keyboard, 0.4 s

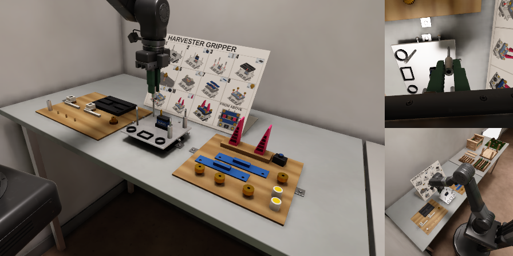R -104 269 748, 0 100 0, 51 0 86, 13. Base. Camera 399, 3 47 88, 100 -7 0

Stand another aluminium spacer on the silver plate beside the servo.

> f8 s1 x13
